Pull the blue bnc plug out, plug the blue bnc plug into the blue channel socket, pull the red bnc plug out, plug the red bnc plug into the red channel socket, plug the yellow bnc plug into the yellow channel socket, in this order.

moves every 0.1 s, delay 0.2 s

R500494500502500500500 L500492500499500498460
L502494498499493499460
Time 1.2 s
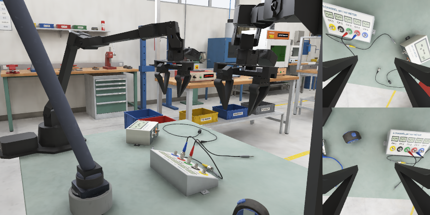C513 R547539403500600499438501578066 L509539463498600501439499579066

L505498495498483500460
L510503491496472502466
L514507487495464502500
L516509486494458503500
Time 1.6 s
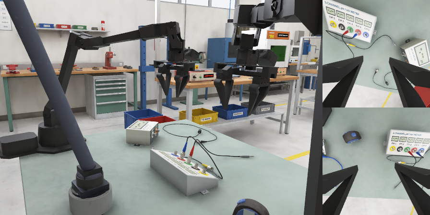C513 R547539403500600499438501578066 L510540461497600499427498568037

L518510485494456503500
L518510484494456503500
L519510484494456504500
L518509484495456505500
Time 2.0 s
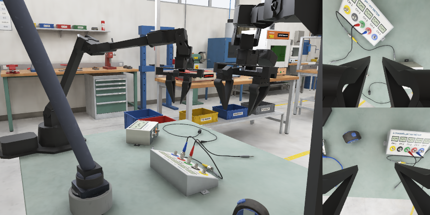C513 R547539403500600499438501578066 L515546457493599491403495524021

L518509485495456507500
L517509485496457508500
L516509485496457509500
L516508486496460509500
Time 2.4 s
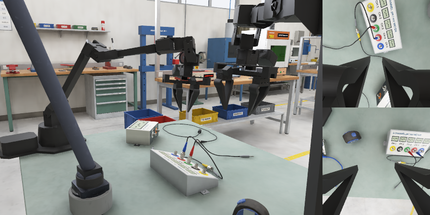C513 R547539403500600499438501578066 L520552451490598483405486473021

L515506487496464507500
L513504489496470505500
L512501491497476504500
L510498493497483502500
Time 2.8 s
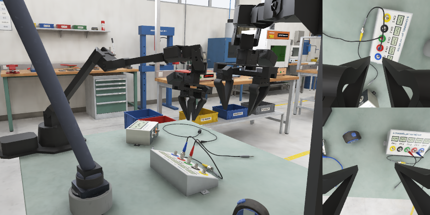C513 R547539403500600499438501578066 L524557447488596476428475436021

hold
hold
hold
L502493501499501497500
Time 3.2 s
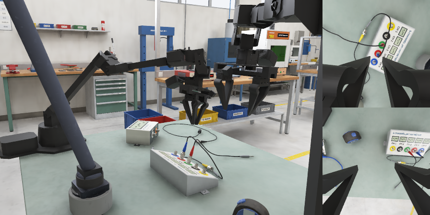C513 R547539403500600499438501578066 L525558445488596473438471427021

L499499501497511497500
L495508501495523498500
L491517499494529499500
L489525497495528500500
L488525495497519501500
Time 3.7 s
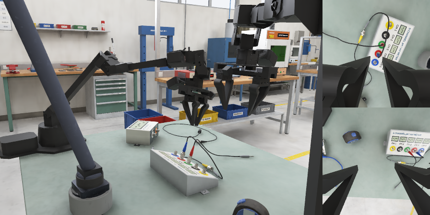C513 R547539403500600499438501578066 L525560445486595472427471438021

L489522494499511501500
L490523492500505502500
L491524493501502503500
L493520495501501503500
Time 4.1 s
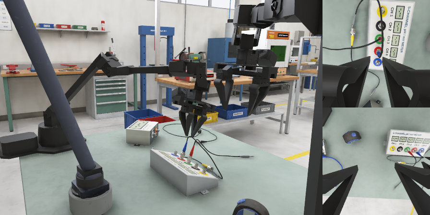C513 R547539403500600499438501578066 L521570444477594473416467456021

L495517496
L496512497500501501500
L497507497500501500500
L498503497500501500500
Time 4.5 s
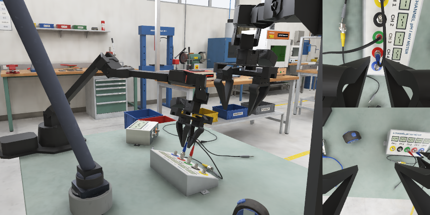C513 R547539403500600499438501578066 L519578443473593475417464456021

L499500497
hold
hold
L501495497
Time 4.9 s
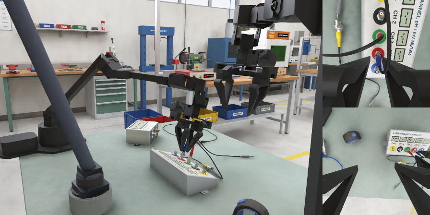C513 R547539403500600499438501578066 L518580443472593475417464457021

L501494495499500500479
hold
hold
hold
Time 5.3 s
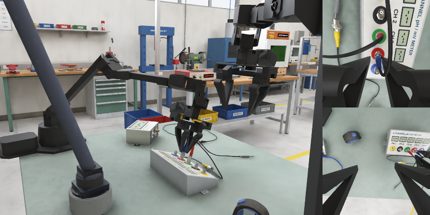C513 R547539403500600499438501578066 L517580442470592475418462457012

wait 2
L506485502500496497500
L508478507500493496500
L510474509500493495500
L511471510499496494500
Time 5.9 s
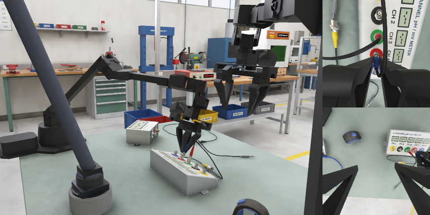C513 R547539403500600499438501578066 L517580442470592475419462455009

L510470508499499494500
L508470505499502495500
L507472503498503495500
L504477500498504496500
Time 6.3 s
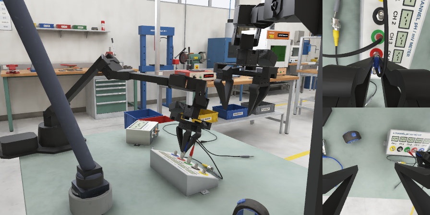C513 R547539403500600499438501578066 L518578442471592475420462454009

L503482498499503497500
hold
hold
hold
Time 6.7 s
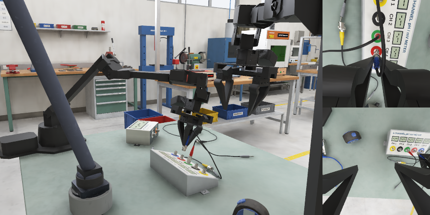C513 R547539403500600499438501578066 L519574443471593476418463457009

hold
hold
hold
hold
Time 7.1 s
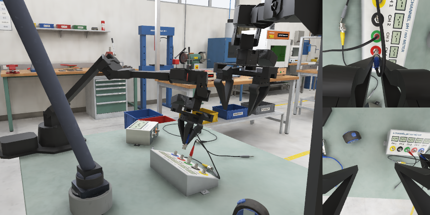C513 R547539403500600499438501578066 L519574443471593476418463457009

hold
L498488505499500497500
L495485512499500496500
L492483517
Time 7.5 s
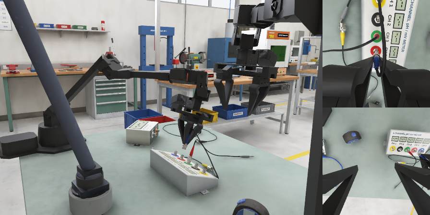C513 R547539403500600499438501578066 L519574443471593476418463457009

L492479519
L493482516
L494486512
L496489506
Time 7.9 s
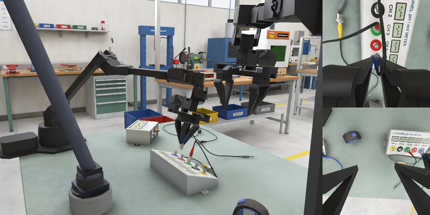C513 R547539403500600499438501578066 L516575448471593476418463457009

L499489503
L501488501
hold
hold
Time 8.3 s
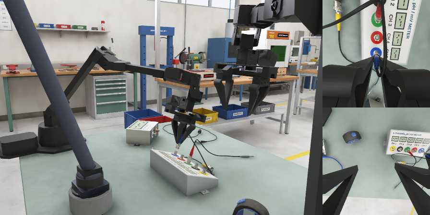C513 R547539403500600499438501578066 L514576450471593476418463457009

hold
L501483499
L500486498
L499493498499500497500
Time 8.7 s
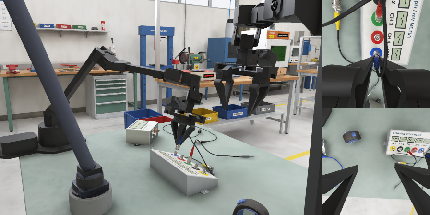C513 R547539403500600499438501578066 L514577450471593476418463457009

L500500497499500499500
L500499497
hold
hold
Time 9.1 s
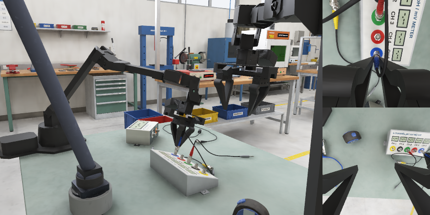C513 R547539403500600499438501578066 L513578450471593475418463457009

hold
L500497497
L498498494500501499500
L493504489500503501500
L488510483501504503500
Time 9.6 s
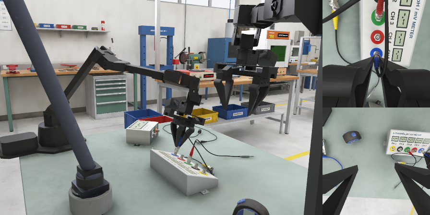C513 R547539403500600499438501578066 L513579450471592475418463457009

L486512479501505504500
L483515477501506505500
L483514476
hold
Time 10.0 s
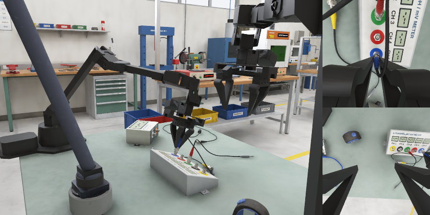C513 R547539403500600499438501578066 L513580450470592476418462457009

L484511477501506504500
hold
hold
L488510480495523499500
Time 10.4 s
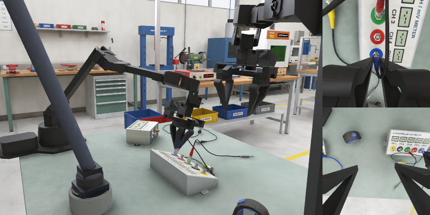C513 R547539403500600499438501578066 L513580450470592476418462457009

L491508483489540495500
L494506485483555491500
L495505487481557491500
L497502488481557490500
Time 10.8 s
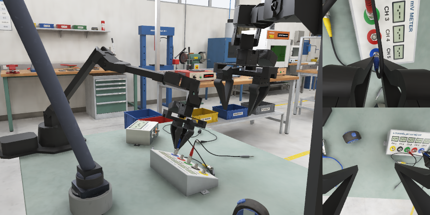C513 R547539403500600499438501578066 L513580450469592477407466488009

L499500490481556490500
L500497493481556489500
L502494496482552488500
L505487500487535490500
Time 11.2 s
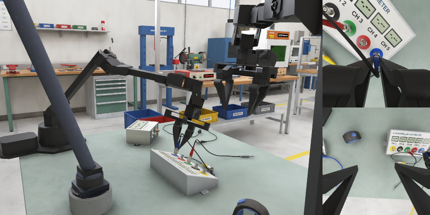C513 R547539403500600499438501578066 L514580450466591477421486560009

L507481505493515493500
L508477509498502495500
L510474511499497495500
L510473512
